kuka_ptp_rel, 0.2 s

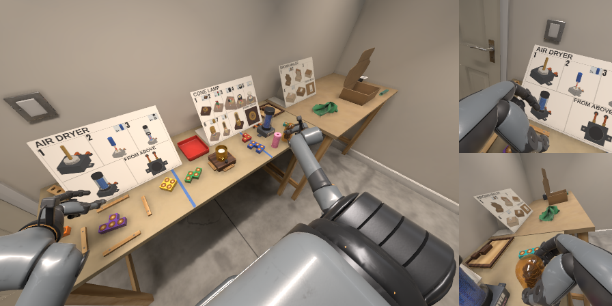R joints -3 36 25 83 11 -38 92, 520 -717 78, 80 3 -60, 2 -100 -2, 45, tips 16 15 123, 26 76 125, 6 77 124, -13 40 62. L joints -1 38 -21 136 3 -68 99, 537 177 170, 46 -56 -69, -77 -63 -1, 29, tips 16 -15 123, 26 -77 125, 6 -44 74, -13 -40 66. Torso joints 697. Base. Head -33 45. Camera 118 -45 594, 59 -39 -71, -55 -84 0

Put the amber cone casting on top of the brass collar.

R: PTP_REL {A1 -0.44, A2 1.15, A3 0.75, A4 2.76, A5 1.24, A6 -2.94, A7 -0.15}
R: GRIP(30.1)
R: SET_thumb({thumb_x 0.5, thumb_y -0.8, thumb_z 0.9})
R: SET_ring({ring_x -0.1, ring_y 0.0, ring_z -2.6})
L: PTP_REL {A1 -0.16, A2 0.05, A3 0.12, A4 0.09, A5 0.06, A6 0.10, A7 -0.03}
L: GRIP(28.6)
